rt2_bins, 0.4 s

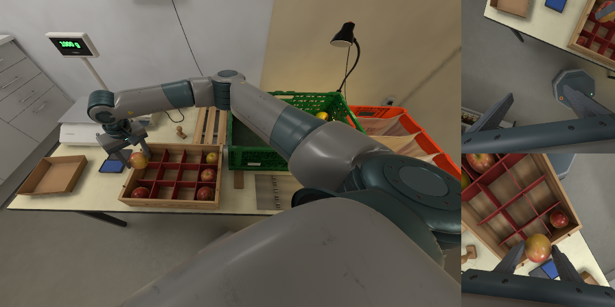R 593 130 160, 8 13 -99, -28 95 11, 69. L 354 453 348, 0 0 -100, 0 -100 0, 128. Base. Head -29 55. Camera 119 -32 681, 51 -28 -82, -48 -88 0

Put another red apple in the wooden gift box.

0 127 128 111 128 128 128 131 128 128 128 128 128 128 0 128 128 128 128 128
